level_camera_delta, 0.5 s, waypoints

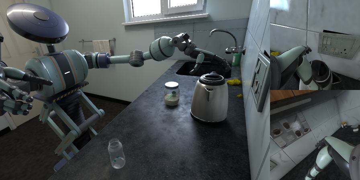R -259 134 334, 86 50 11, 14 -3 -99, 96, tips 15 -12 123, 21 106 124, 4 106 125, -13 107 122. L 318 255 633, 2 77 -64, -100 0 -3, 96, tips 15 37 106, 21 -130 107, 4 -130 108, -13 -131 105. Camera 481, -5 43 90, 99 11 0

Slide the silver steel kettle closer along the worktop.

R500500500 L498536482500500500500t500500500i500500500m500500500r500500500
